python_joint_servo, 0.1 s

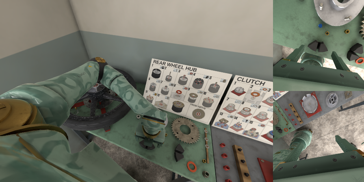R joints 26 133 -19 112 159 -97 33, 314 -477 381, 1 0 -100, 0 -100 0, 110. L joints 84 31 -108 127 -142 93 91, 310 101 57, -1 1 -100, 32 -95 -1, 92. Torso joints 331. Base. Head 35 45. Camera 135 46 570, 58 41 -71, 57 -82 0
right.servo_j([0.462, 2.323, -0.323, 1.954, 2.781, -1.686, 0.584])
right.gripper.move(0.110)
left.servo_j([1.466, 0.543, -1.886, 2.223, -2.478, 1.628, 1.593])
left.gripper.move(0.092)
torso.move(0.331)
base.move(0.000, 0.000, 0.000)
head.move(0.610, 0.785)

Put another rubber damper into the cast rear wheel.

left.servo_j([1.455, 0.542, -1.895, 2.219, -2.491, 1.621, 1.595])
head.move(0.607, 0.786)
